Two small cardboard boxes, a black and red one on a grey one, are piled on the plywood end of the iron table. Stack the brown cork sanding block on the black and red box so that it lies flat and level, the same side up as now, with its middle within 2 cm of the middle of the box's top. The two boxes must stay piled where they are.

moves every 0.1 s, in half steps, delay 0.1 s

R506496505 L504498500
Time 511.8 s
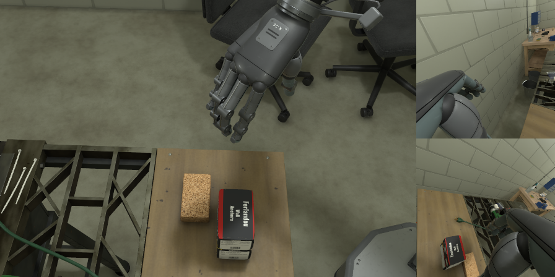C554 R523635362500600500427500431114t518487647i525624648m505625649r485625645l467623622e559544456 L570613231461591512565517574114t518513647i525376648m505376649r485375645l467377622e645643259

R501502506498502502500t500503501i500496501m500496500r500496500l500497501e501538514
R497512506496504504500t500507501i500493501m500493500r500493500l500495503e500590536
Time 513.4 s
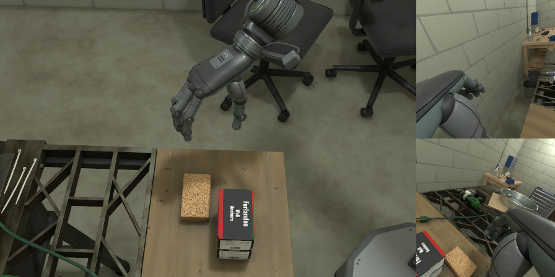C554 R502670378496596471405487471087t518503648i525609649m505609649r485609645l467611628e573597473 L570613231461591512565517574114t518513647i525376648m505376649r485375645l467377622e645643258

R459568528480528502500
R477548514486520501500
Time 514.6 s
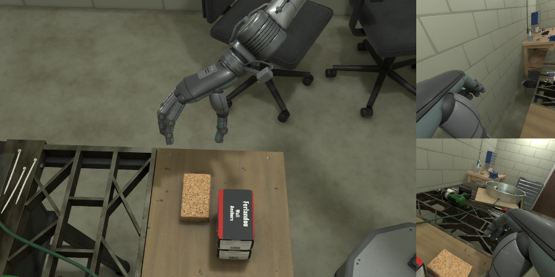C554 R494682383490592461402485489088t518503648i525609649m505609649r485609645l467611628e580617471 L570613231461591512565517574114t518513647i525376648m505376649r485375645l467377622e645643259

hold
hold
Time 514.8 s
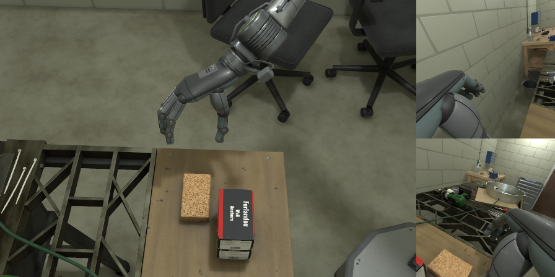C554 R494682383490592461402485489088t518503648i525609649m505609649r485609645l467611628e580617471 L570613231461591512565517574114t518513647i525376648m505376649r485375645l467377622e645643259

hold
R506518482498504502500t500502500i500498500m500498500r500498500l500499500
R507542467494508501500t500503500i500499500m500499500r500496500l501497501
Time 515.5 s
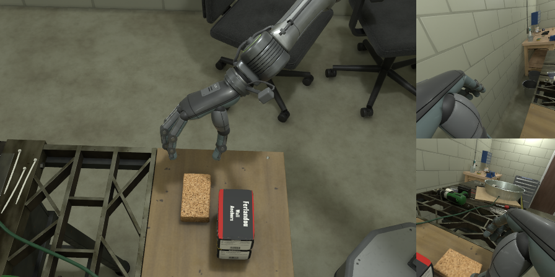C554 R495691376487590458401484495075t518512648i525604649m505606649r485606645l467608629e585634464 L570613231461591512565517574114t518513647i525376648m505376649r485375645l467377622e645643259

R505586448t500496500i500501500
R504570458m500501500
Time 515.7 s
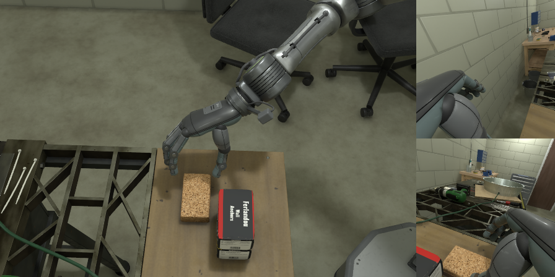C554 R495700370485588455401484501074t518512648i525603649m505604649r485606645l467608629e589646456 L570613231461591512565517574114t518513647i525376648m505376649r485375645l467377622e645643259

R503550470498502500500
R504534480
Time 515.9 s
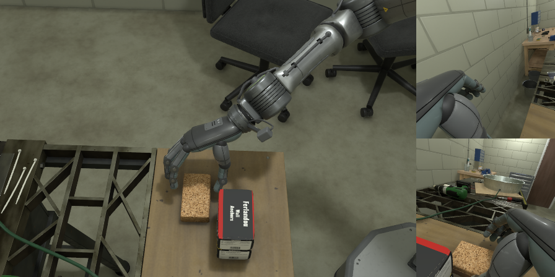C554 R495706366484588455401484503080t518507648i525604649m505605649r485606645l467608629e592653450 L570613231461591512565517574114t518513647i525376648m505376649r485375645l467377622e645643259

R503518490
hold
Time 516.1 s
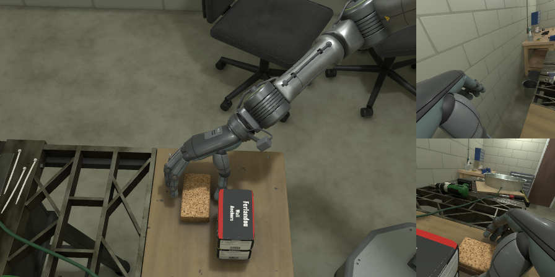C554 R495710364484587454401484503080t518507648i525605649m505605649r485606645l467608629e593656446 L570613231461591512565517574114t518513647i525376648m505376649r485375645l467377622e645643259

hold
hold
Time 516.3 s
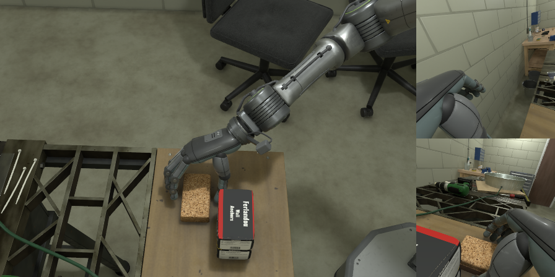C554 R495711364484587454401484503080t518507648i525605649m505605649r485606645l467608629e594657445 L570613231461591512565517574114t518513647i525376648m505376649r485375645l467377622e645643259

Rt500501500i500499500m500498500r500498500l500498500
Rt500504500i500495500m500495500r500495500l500495501
Rt500508500i500492500m500491500r500492500l500492500
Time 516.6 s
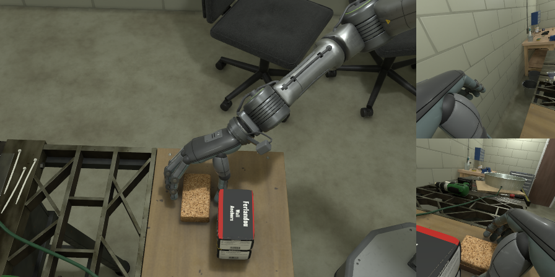C554 R495711364484587454401484503080t518507648i525605649m505605649r485606645l467607630e594657445 L570613231461591512565517574114t518513647i525376648m505376649r485375645l467377622e645643259

Rt500511500i500490500m500490500r500490500l500491500
Rt500510500i500489500m500489500r500489500l500490500
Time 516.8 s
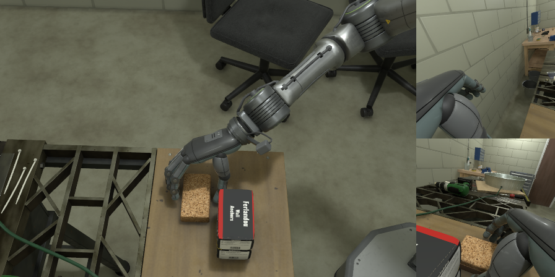C554 R495711364484587454401484503072t518510648i525600649m505601649r485602645l467602630e594657445 L570613231461591512565517574114t518513647i525376648m505376649r485375645l467377622e645643259

Rt500510500i500490500m500494500r500489500l500496500
Rt500498500i500499500m499500500r500495500l500495500
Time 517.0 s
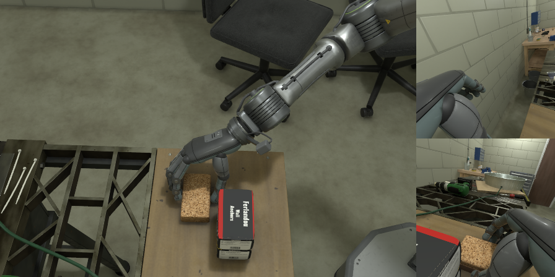C554 R495711364484587454401484503060t518516648i525595649m505594649r485595645l467596630e594657445 L570613231461591512565517574114t518513647i525376648m505376649r485375645l467377622e645643259

Rt500505499i500499499m500500499r500499500
Rt500513498i500496499m500499499r500499500
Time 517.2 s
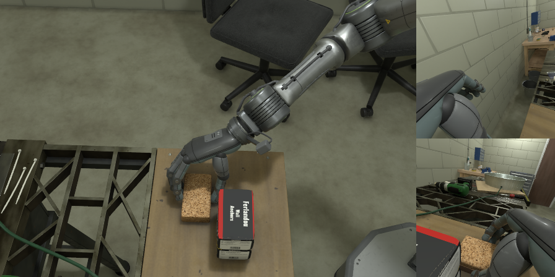C554 R495711364484587454401484503060t518515649i525593650m505592649r485591645l467594630e593657445 L570613231461591512565517574114t518513647i525376648m505376649r485375645l467377622e645643259

Rt500518498i500493499m500496499
R502494498t500516498
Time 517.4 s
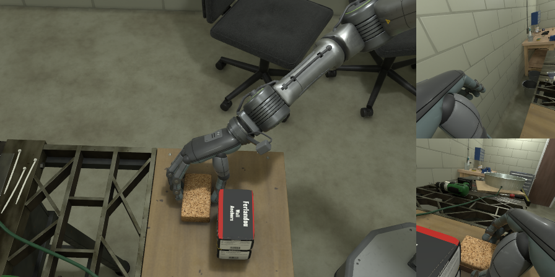C554 R495711364484587454401484503059t518516648i525594649m505593649r485591645l467592630e594657445 L570613231461591512565517574114t518513647i525376648m505376649r485375645l467377622e645643259

R502476498t500517498i500490499m500494499l500499500
R502454498
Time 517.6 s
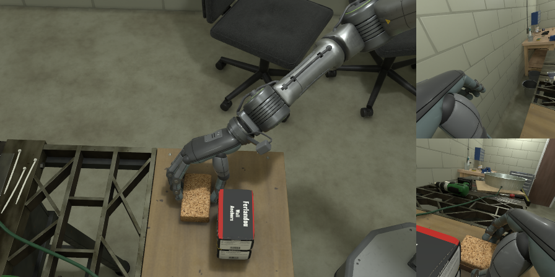C554 R495711364484587454401484503058t519517648i525594649m504593649r485591645l467592630e594657445 L570613231461591512565517574114t518513647i525376648m505376649r485375645l467377622e645643259

R504426500r500497499
R504404500
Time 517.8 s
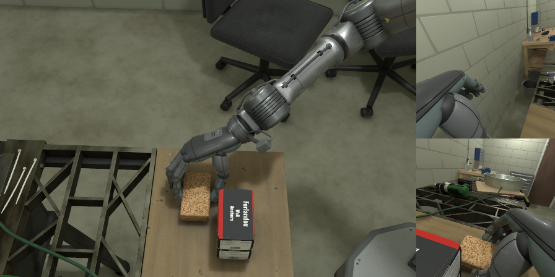C554 R495709364484587454401484503058t519517648i525593649m504592649r485591645l467591630e593656447 L570613231461591512565517574114t518513647i525376648m505376649r485375645l467377622e645643259

R509382495
R513370487
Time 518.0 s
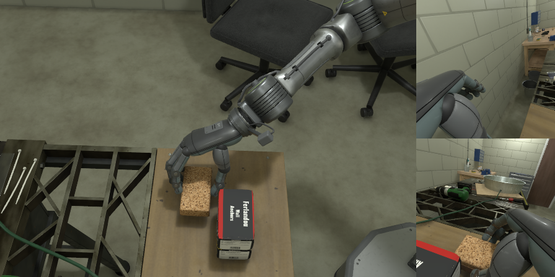C554 R495702364484587454401484504058t519517648i525593649m504592649r485591645l467591630e590652450 L570613231461591512565517574114t518513647i525376648m505376649r485375645l467377622e645643259

R529372473
R545384456
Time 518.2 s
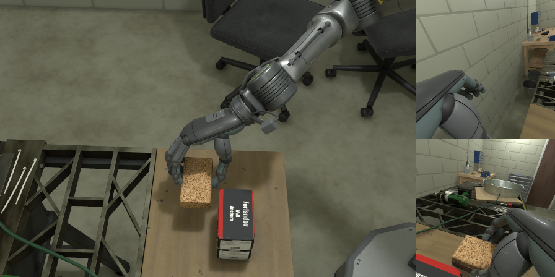C554 R496691363484587454401484504058t519517648i525593649m504592649r485591644l467591630e586646454 L570613231461591512565517574114t518513647i525376648m505376649r485375645l467377622e645643259

R567416434
R580450419
